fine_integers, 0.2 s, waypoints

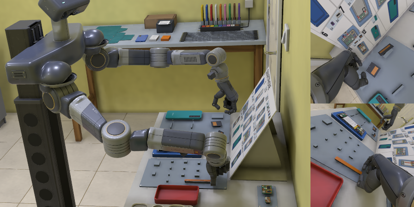R 603 -259 7, -1 2 -100, 0 100 2, 7, tips 17 32 107, 18 64 108, 6 43 74, -10 40 66, -21 39 60. L 613 195 59, -38 6 -92, -89 24 39, 11, tips 18 -28 107, 18 -65 108, 6 -44 74, -10 -40 66, -21 -39 60. Base. Camera 700 -1602 895, -19 90 -40, 98 17 -8
60308,-25892,734,-31,-31342,-301,693,1714,3163,10653,1793,6398,10813,583,4313,7359,-961,4017,6580,-2137,3889,5969,61320,19523,5854,17348,-22480,-4214,1112,1761,-2816,10679,1775,-6503,10776,635,-4354,7444,-981,-4029,6607,-2132,-3923,5972,0,0,0

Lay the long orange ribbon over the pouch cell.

60308,-25892,534,-47,-31354,-277,676,1706,3115,10620,1810,6354,10799,577,4324,7381,-973,4007,6508,-2090,3901,5911,61279,19573,5864,17346,-22479,-4207,1156,1721,-2782,10699,1770,-6518,10782,630,-4384,7502,-992,-4024,6531,-2136,-3932,5918,11,3,4
